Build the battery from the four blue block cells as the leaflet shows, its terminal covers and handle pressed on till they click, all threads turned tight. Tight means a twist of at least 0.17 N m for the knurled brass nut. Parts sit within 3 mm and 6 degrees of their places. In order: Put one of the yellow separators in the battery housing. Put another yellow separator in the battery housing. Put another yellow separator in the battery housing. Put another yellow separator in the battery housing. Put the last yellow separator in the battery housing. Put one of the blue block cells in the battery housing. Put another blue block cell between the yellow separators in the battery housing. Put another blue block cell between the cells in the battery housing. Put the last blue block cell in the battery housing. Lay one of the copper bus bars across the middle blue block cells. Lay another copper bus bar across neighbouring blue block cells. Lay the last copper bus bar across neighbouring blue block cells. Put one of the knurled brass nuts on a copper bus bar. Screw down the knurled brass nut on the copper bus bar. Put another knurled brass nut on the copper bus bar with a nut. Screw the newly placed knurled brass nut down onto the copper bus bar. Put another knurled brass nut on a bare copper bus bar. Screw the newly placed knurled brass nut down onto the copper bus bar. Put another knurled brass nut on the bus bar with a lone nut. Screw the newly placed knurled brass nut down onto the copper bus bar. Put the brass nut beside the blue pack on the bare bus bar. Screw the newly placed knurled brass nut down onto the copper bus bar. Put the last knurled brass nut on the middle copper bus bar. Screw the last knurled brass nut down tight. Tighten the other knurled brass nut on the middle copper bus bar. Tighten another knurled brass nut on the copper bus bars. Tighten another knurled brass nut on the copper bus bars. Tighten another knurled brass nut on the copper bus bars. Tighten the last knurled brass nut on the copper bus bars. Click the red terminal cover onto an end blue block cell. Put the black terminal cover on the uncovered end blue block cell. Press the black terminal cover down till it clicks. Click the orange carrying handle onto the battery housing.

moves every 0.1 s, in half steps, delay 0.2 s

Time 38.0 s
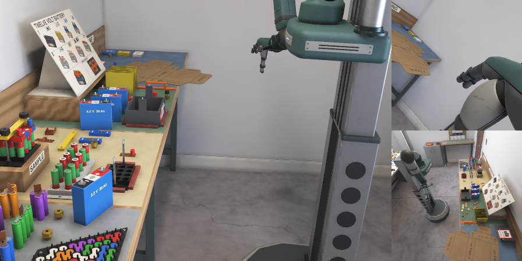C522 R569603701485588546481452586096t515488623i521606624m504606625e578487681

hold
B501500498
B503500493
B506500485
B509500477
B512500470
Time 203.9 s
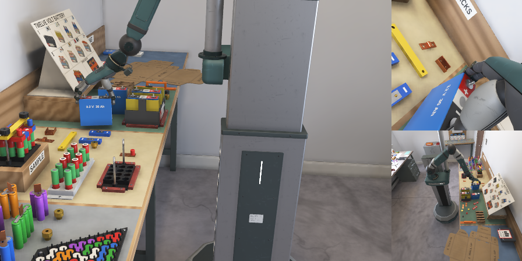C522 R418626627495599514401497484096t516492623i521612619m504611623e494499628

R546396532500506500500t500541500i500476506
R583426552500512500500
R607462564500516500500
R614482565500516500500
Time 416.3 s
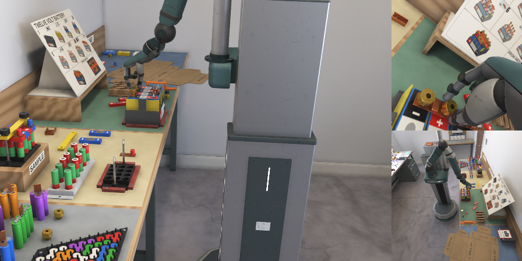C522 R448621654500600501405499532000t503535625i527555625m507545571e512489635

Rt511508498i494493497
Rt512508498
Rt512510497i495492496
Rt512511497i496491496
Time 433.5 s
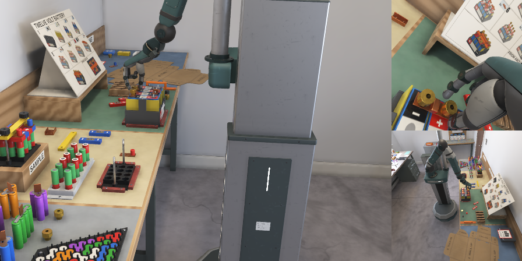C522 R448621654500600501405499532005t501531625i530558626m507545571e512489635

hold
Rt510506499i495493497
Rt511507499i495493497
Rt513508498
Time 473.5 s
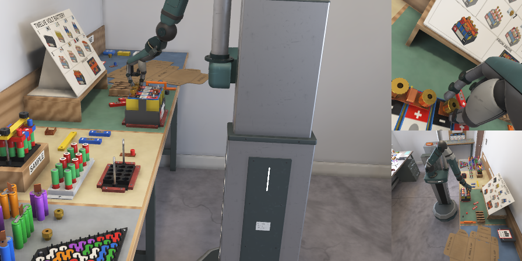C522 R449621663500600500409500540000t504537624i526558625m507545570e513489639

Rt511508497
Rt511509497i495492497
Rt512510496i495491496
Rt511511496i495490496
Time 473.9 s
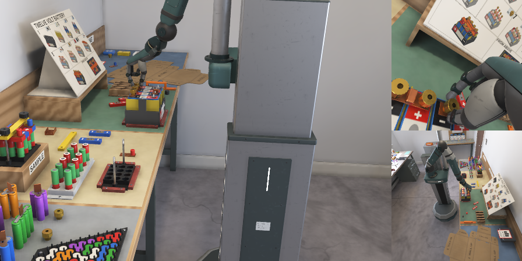C522 R449621663500600500408500540003t507535624i523561625m507545570e513489639

Rt510512496
hold
Rt503499500i499502500
Rt502496499i499505500
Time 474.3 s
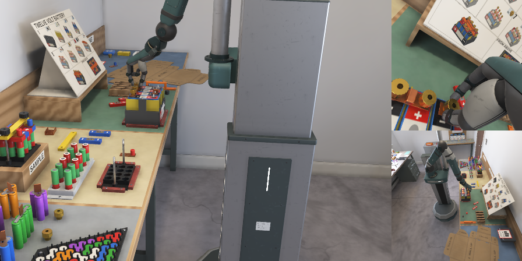C522 R449621663500600500408500540006t515533624i516563625m507545570e513489639

Rt500496500
Rt494497500i504502500
Rt488501500i511498500
Rt486505500i514495500
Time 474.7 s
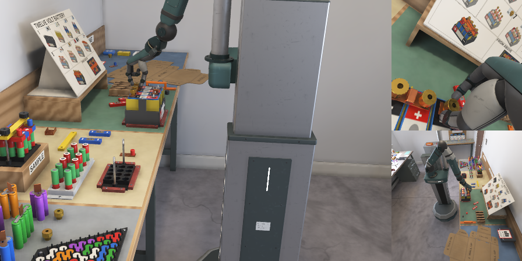C522 R449621663500600500408500540012t516529624i515568625m507545570e513489639

Rt490507500i510493500
Rt498509499i503492499
Rt505511499i496490498
Rt509512498i494488497
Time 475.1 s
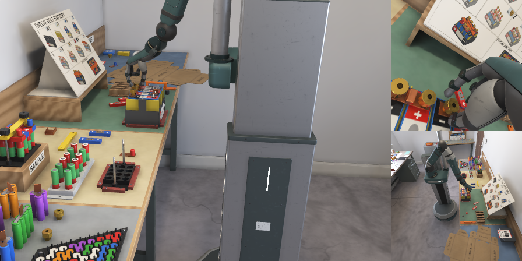C522 R449621663500600500408500540005t502534624i529562625m507545570e513489639

Rt510508499i495492498
hold
Rt510508498i496493497
Rt510508497i495493496
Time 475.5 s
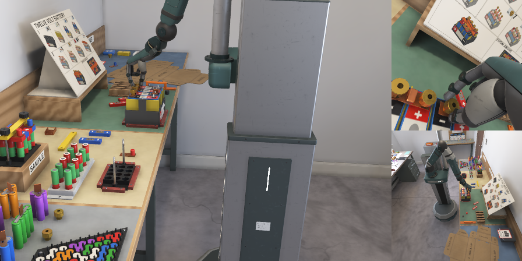C522 R449621663500600500408500540000t504537624i526558625m507545570e513489639

Rt511509497i495493496
Rt511510496i494492496
Rt510511496i495491497
Rt509512496i496490497
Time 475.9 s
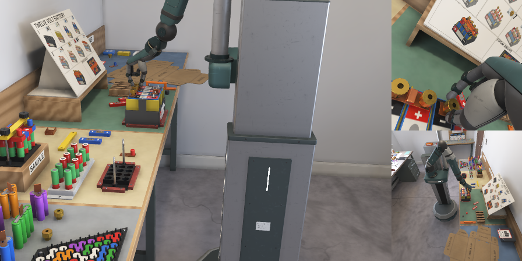C522 R449621663500600500408500540004t509534624i522561625m507545570e513489639

hold
Rt501499500i498501500
Rt500496500i499504500
Rt499495500i499505500
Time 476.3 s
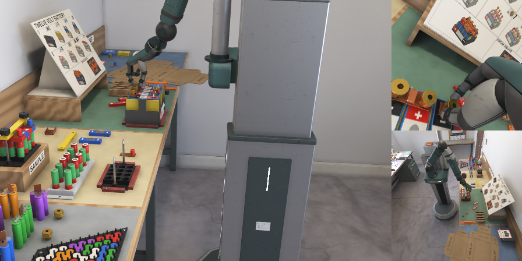C522 R449621663500600500408500540006t518533624i516563625m507545570e513489639

Rt496497500i502503500
Rt490500500i508500500
Rt486504500i513496500
Rt487507500i512494500
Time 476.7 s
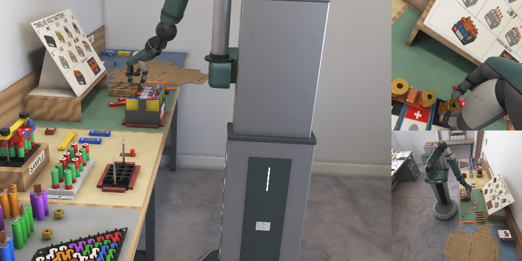C522 R449621663500600500408500540013t515528624i517568625m507545570e513489639

Rt494508499i506493499
Rt502510499i498491498
Rt508512498i494488497
Rt511508499
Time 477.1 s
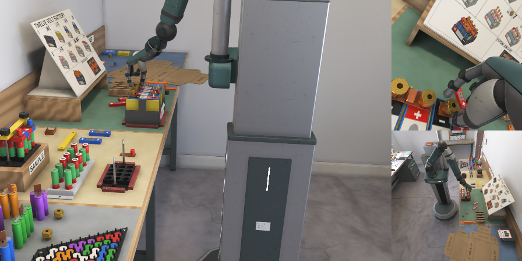C522 R449621663500600500409500540002t502535624i529561625m507545570e513489639

Ri496493498
hold
Rt510509498i495493497
Rt511509497i495493497
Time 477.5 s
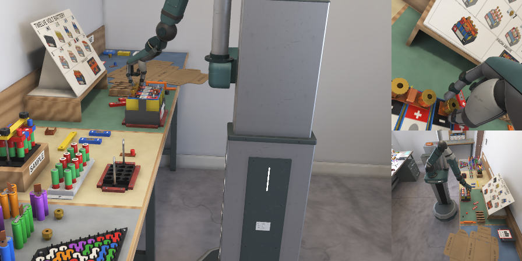C522 R449621663500600500408500540001t505536624i526558625m507545570e513489639

Rt511510496i494493496
Rt511511496i495491496
Rt510512496i496490497
hold
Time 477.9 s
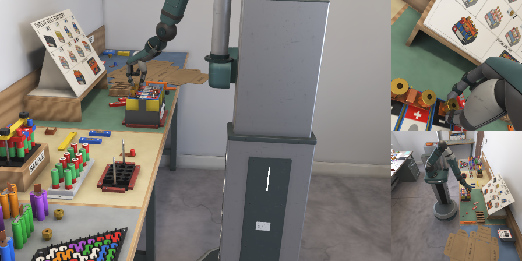C522 R449621663500600500408500540005t510533624i520562625m507545570e513489639

Rt504500499i498501500
Rt502498500i499503500
Rt502496500i499505500
Rt499497500i500504500
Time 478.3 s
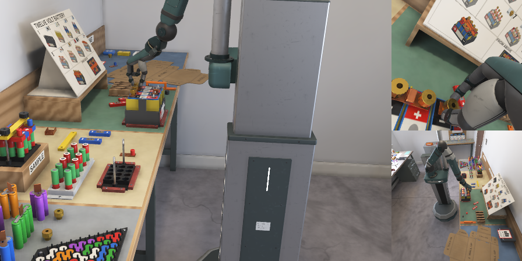C522 R449621664500600500408500540008t516532624i515564626m507545570e513489639

Rt493498499i505501499
Rt487502499i511497499
Rt486506500i513494500
Rt491507500i509494500
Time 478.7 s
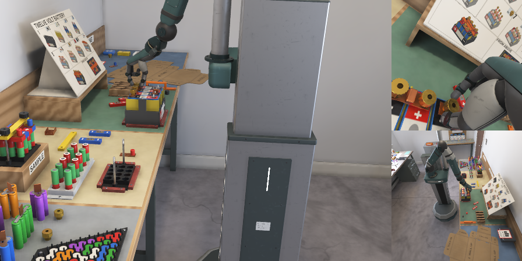C522 R449621663500600500408500540012t512529624i518567625m507545570e513489639

Rt500509499i502492499
Rt507511499i496489498
Rt509512498i494488497
Rt510507499i496493498
